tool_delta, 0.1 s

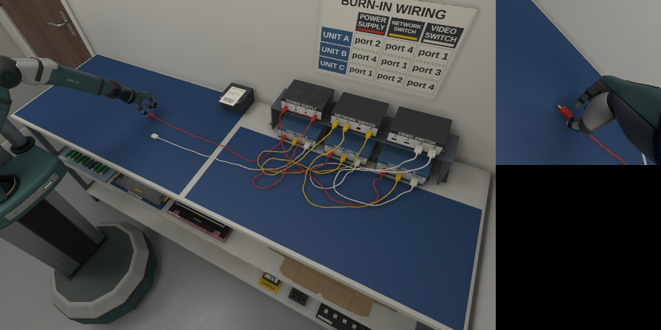R -549 924 1079, 5 100 -5, 58 1 81, 14, tips 15 26 124, 15 67 126, 7 43 74. Base. Camera 1819, -8 78 62, 100 10 0

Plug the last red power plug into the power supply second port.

R507501518500500499501t500500500i500500500m500500500 B500500500
